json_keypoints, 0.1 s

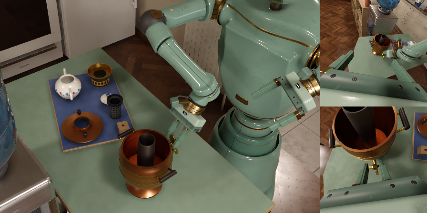R 547 -7 154, 55 -7 -83, -11 -99 1, 30. L 442 217 389, 69 -45 -57, -53 -85 2, 110. Base. Camera 1227 534 1147, -53 -48 -70, -71 71 6
{"right": {"points": [481.1, 1.2, 254.1, 549.4, 17.2, 153.6, 543.8, -32.1, 154.2]}, "left": {"points": [359.0, 271.0, 457.2, 407.1, 162.1, 390.5, 476.4, 272.0, 387.6]}, "base": [0.0, 0.0, 0.000]}

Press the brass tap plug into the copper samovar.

{"right": {"points": [481.5, 1.2, 241.4, 548.3, 3.3, 141.2, 545.9, -17.9, 141.4]}, "left": {"points": [359.0, 270.7, 457.2, 407.1, 161.7, 390.6, 476.4, 271.7, 387.7]}, "base": [-0.1, 0.0, 0.000]}
